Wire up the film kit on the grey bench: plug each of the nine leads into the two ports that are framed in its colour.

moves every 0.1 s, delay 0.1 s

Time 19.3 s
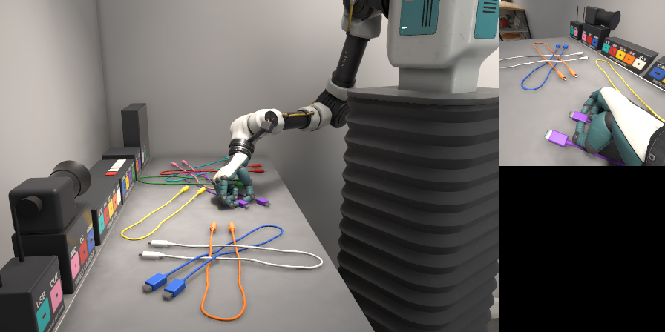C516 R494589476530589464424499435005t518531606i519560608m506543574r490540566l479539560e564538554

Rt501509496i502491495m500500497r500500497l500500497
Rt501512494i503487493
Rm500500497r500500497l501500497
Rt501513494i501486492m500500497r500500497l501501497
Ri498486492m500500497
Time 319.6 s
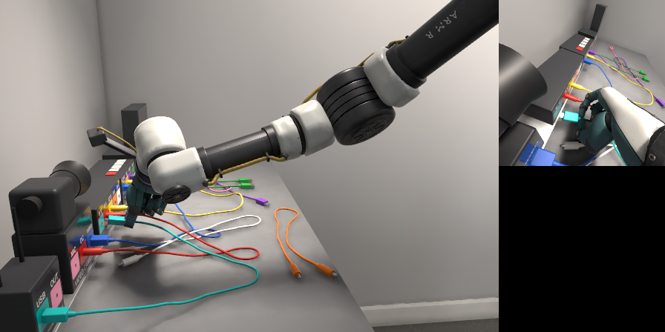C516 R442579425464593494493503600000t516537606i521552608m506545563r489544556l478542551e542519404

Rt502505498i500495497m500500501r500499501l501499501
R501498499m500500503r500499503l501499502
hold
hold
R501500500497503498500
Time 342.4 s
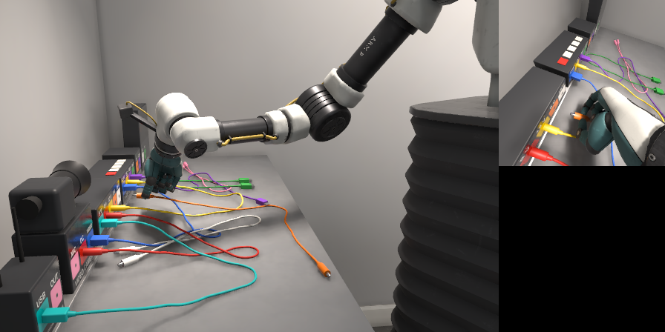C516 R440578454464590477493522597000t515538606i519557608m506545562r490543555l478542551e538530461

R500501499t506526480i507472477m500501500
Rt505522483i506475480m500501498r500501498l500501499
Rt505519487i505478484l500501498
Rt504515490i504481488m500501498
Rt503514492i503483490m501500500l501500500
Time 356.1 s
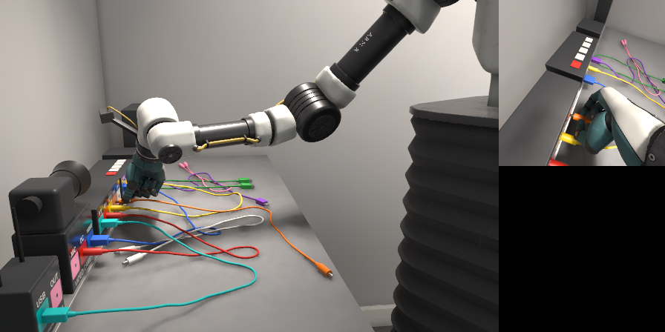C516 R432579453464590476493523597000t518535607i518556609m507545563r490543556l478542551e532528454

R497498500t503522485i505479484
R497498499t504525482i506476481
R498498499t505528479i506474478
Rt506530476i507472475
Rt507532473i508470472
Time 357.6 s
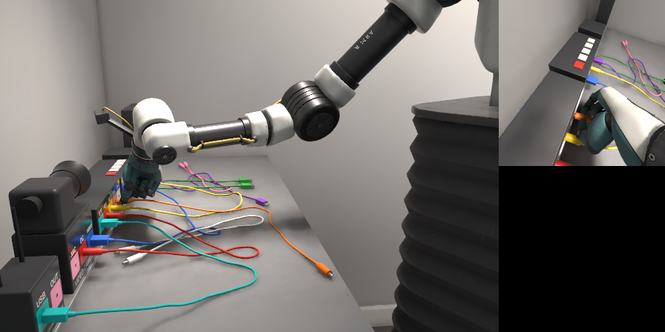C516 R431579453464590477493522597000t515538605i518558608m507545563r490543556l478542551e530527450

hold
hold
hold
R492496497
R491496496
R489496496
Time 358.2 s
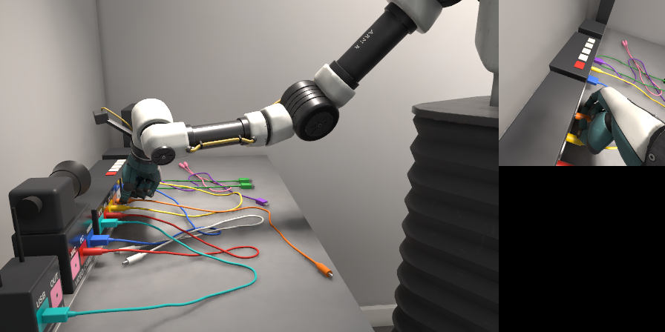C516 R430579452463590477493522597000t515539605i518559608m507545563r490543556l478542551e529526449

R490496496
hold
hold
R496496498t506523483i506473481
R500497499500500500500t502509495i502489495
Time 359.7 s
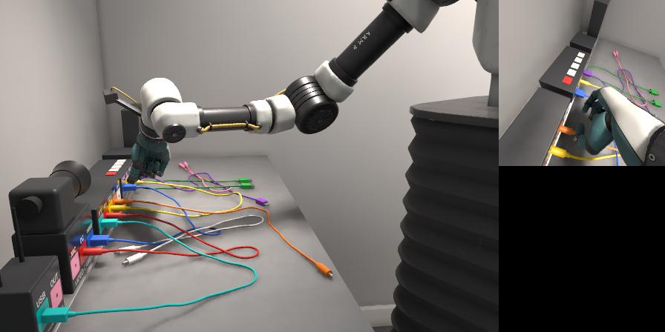C516 R437568466466593483493516598012t517528606i518566608m507544573r490541563l478540556e534523468

R522494561507498496500r500500502
R523497562508498496500r500500502l500500502
R523499560508498495500l501500501
R521500555507498496500l501500501
R516501541505499497500
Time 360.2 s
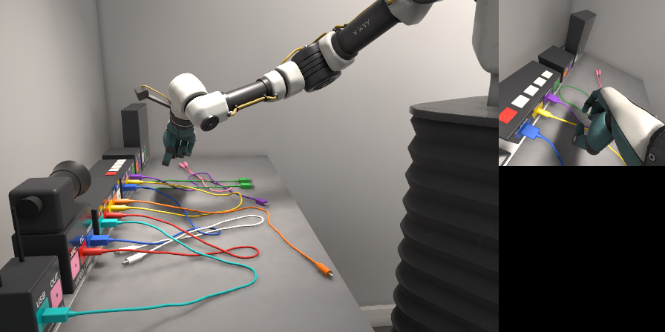C516 R448567498474596494490503599012t517528606i518566608m507544574r490540566l479540559e540500497

R511501527504500498500l500499501
R506500513
R503499504501500499500
hold
hold
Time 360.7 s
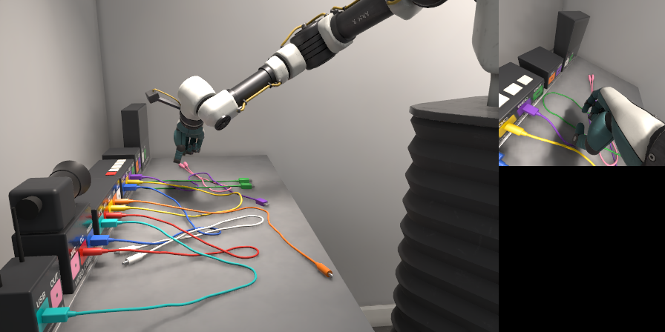C516 R451569506476597497489500599012t517528606i518566608m507544574r490540566l478539560e540493500

hold
hold
R502497500
hold
hold
R501498500
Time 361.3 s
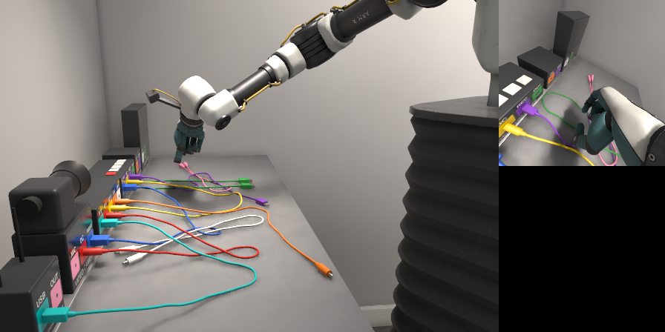C516 R451568506476597497490500599012t517528606i518566608m507544574r490540566l478539560e540492501

hold
hold
B498502500
B491509500
B481519500
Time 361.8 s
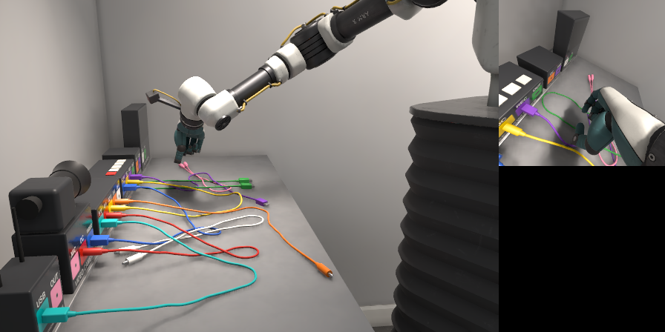C516 R452569506476597497490500599012t517528606i518566608m507544574r490540566l478539560e542492500

B472528500
B466534500
B463536500
B463536500
R500499501 B467532500
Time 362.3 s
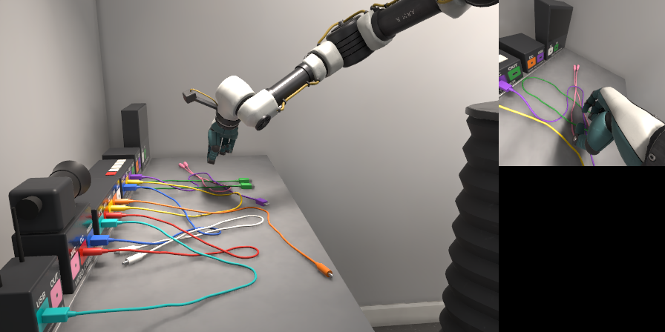C516 R479568502476597498489500599012t517528606i518566608m507544574r490540566l478539560e567492497

B474526500
B483517500
B493507500
hold
hold
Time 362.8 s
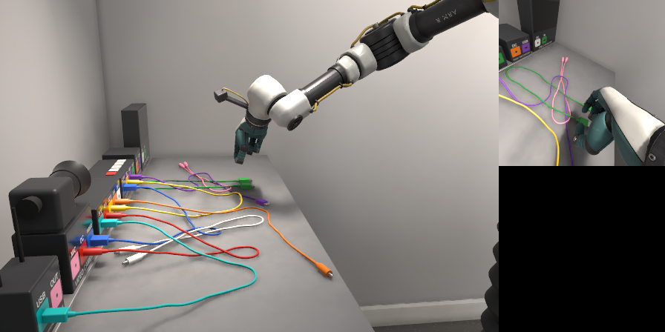C516 R490568501476597497490500599012t517528606i518566608m507544574r490540566l478539560e579494495

hold
hold
hold
hold
hold
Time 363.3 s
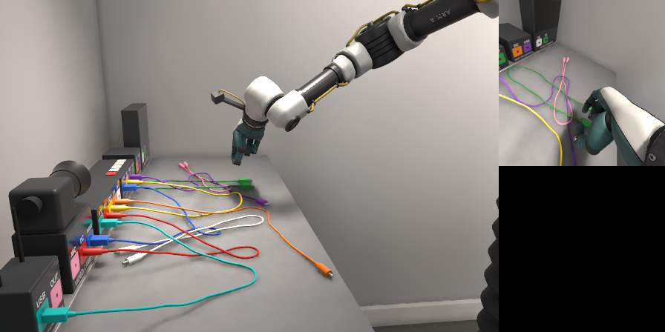C516 R490568501476597497489500599012t517528606i518566608m507544574r490540566l478539560e579492496

hold
R501503500
R501508499
R502515498
R502520498
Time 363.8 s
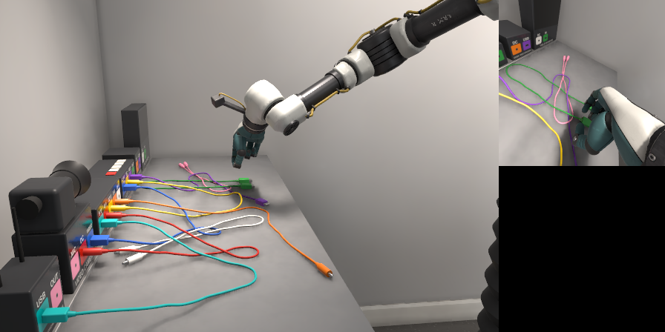C516 R490572501476597497490500599012t517528606i518566608m507544574r490540566l478539560e581500493

R502518498
R501512498
R500505499
hold
hold
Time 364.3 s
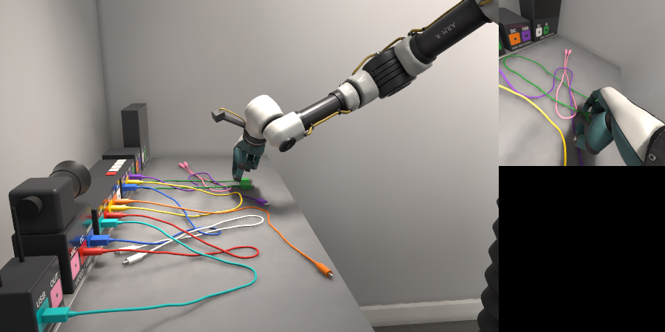C516 R490579501476597497489500599012t517528606i518566608m507544574r490540566l478539560e582509488

hold
R495501499t500503499i500497498
R488505498500502500500t501511496i501489495m500500498r500500498l501501498
R480510496500503500500t501505499i501495498m499500500r500500499l501500499
R477514496501503500500t502511495i502489495m500500498r500500497l501500498
R483516496501502500500t500495502i499504503m500500502r500500501l500500501
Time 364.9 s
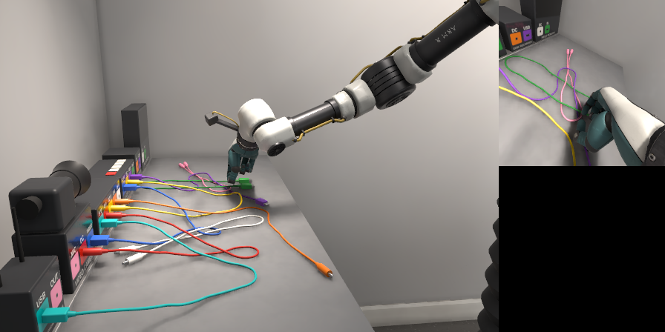C516 R483583500476597498492501600001t518535604i519559605m506544573r490540565l479539558e576518474

R491515496i499505503
R498510498m500500502
R501505500t499502501i500496501
Rt500504501i501496501
R502499500500501500500i501495500
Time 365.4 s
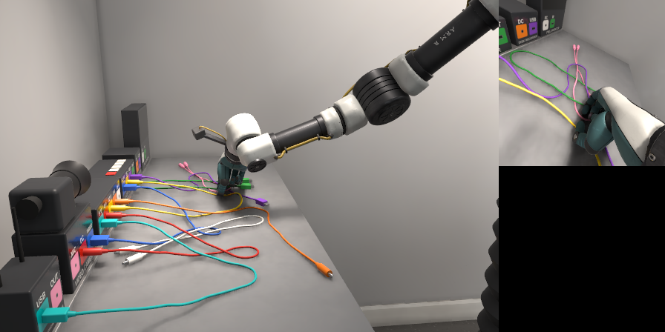C516 R479589499476597499494500600005t518532606i518560608m507544574r490540566l479539559e571521465

Rt500504500i501495500
Ri500495500
R501500500i500495500
Rt499502500i500495499
Rt500503500i501494498
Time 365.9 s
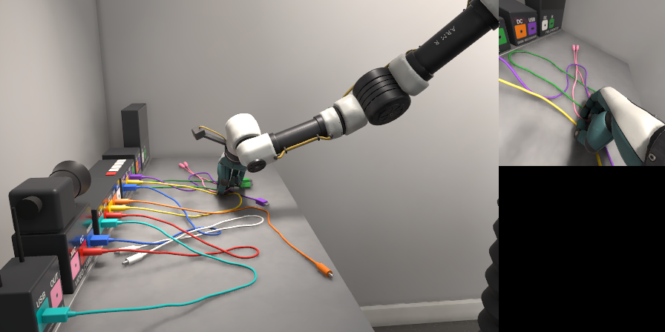C516 R479589500476597499494500600000t518537606i519554609m507544574r490540566l479539559e571521464

hold
R502498499t500504500i501495498
R502495499t500506497i501494496m500500499r500500499
R502491500t502519488i504482486m500500497r500500497l500500498
R502485500t505529476i507474474l501500497
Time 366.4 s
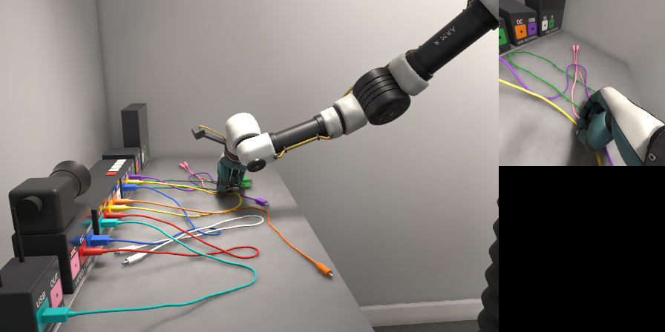C516 R479588499476597499494500600000t518538607i519552609m507544574r490540566l479539559e572520466

R501480499t506531472i508472470m500500497r500500497
R501478499t506530473i508472471m500500497r500500497l501501498
R502481499t506530473m500500497r500500497l501501498
R501485500m500500497r500500497l500500498
R501491500i508471470m500500497r500500497l500500498
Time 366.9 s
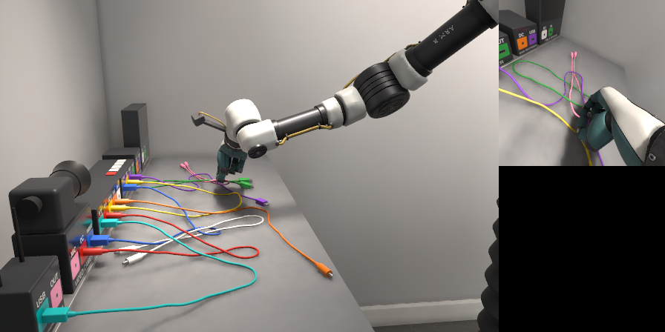C516 R480580499476597499494500600000t518541606i519553608m507544569r490540561l479540555e573517473

R501495499i508470470m500500497l500500498
Rm500500497r500501497l500501498
Rm500500497l500501498
Rm500500497l500501498
R501495496500499500500m500501498r500501499
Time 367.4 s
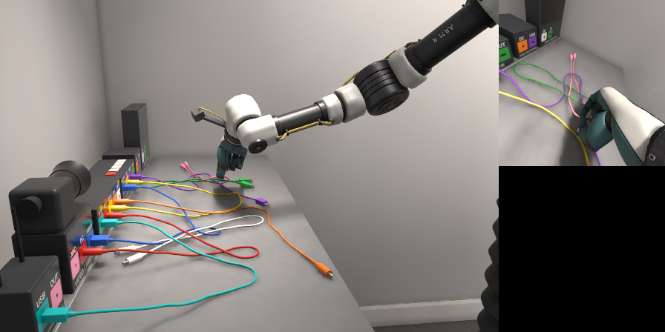C516 R479578499476597499494500600000t517541606i519553608m507544564r490541557l478541552e573517473

R500492492500498500500l500501499
R499486487500497500500r500501499
R498482482500496500500r499501499
R497480479500496500500r499501499
R497479478500496500500
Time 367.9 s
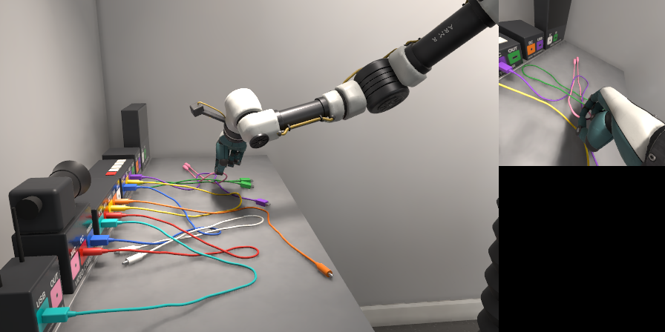C516 R478573493476597498489500599000t517541606i519553608m507545563r490542556l478542551e574515475

R496479478500495499500r500501500
R496479478500495499500
R497479478500495500500
R497477479500495500500
R497476480500495499500
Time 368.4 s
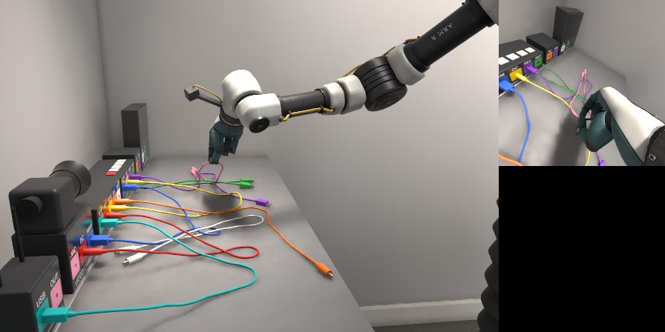C516 R476562482477597496481500598000t517541606i519553608m507545563r490543556l478542551e572514475

R497475481500494498500
R497473482500493498500
R497472483500492498500
R498471484501492499500
R498471484501492499500
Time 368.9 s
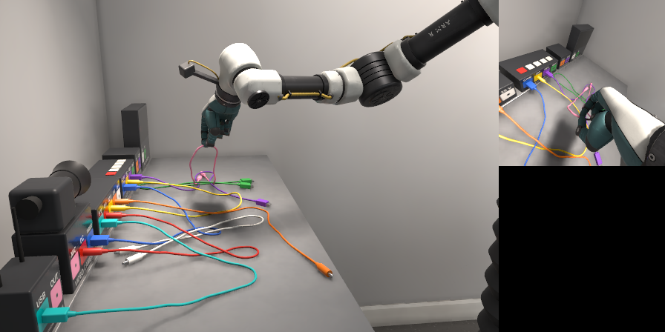C516 R474549472481598494469500595000t517541606i519553608m507545563r490543556l478542551e569511475

R498471484501492498500
R497471483501492498500
R497471483501492498500
R497472484500492498500
R497472485500493498500
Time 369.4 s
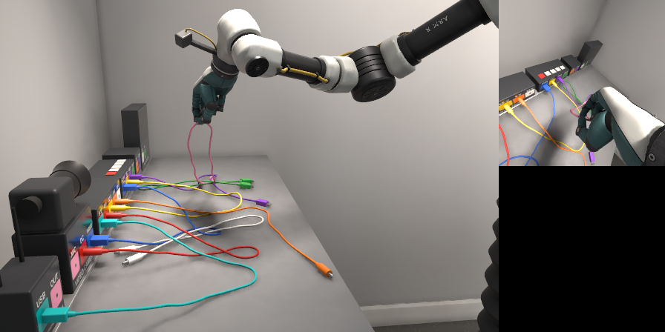C516 R472534463485599493455500589000t518541606i519553608m507545563r490543556l478542551e565509472

R498474486501494499500
R499480488501495499500
R500487492501496499500
R500493496500498500500
hold
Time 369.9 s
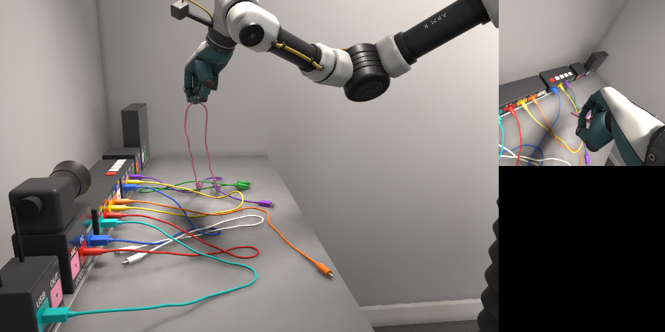C516 R471525458488599493447500585000t518541606i519553608m507545563r490543556l478542551e561508467

hold
R502498500
hold
hold
R501494498500499500500
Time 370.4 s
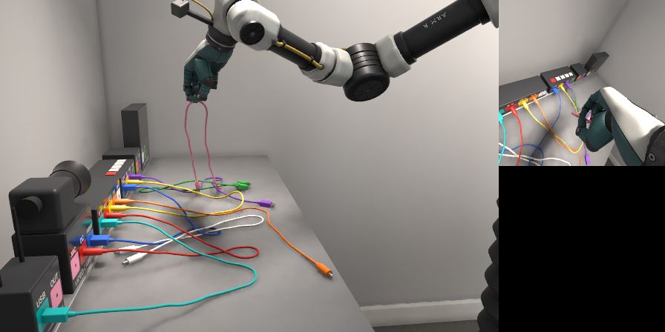C516 R471525458488599492446500584000t518541606i519553608m507545563r490543556l478542551e561508467

R501489497500497500500
R500481495500494500500
R500476494500491500500
R501473493501490500500
R501472492500490500500
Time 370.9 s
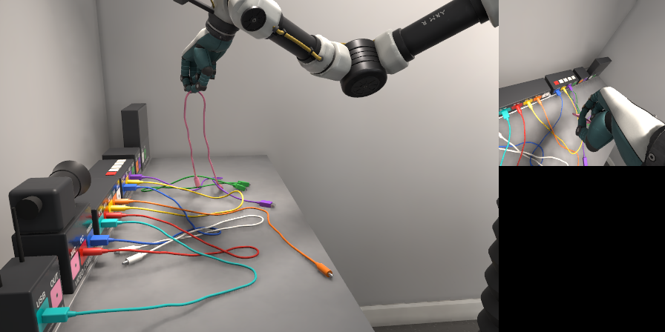C516 R471517456489599491438500578000t518541606i519553608m507545563r490543556l478542551e559504469

R500470492500490500500
R500471492500490500500
R500471492500490500500
R500470492500490500500
R500471492500489500500
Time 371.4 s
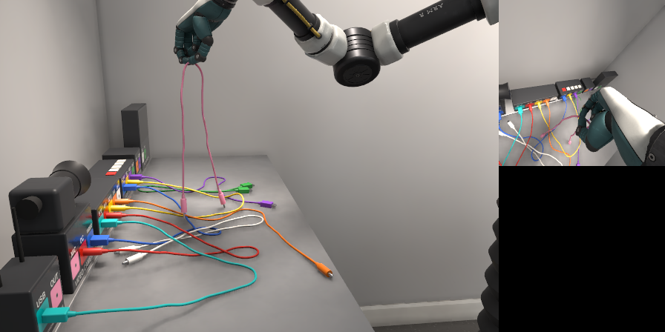C516 R470501451491599490423500564000t518541606i519553608m507545563r490543556l478542551e555499467

R500471492500489501500
R500472492500490501500
R501474493500491500500
R501480494500494500500
R501486496500496500500
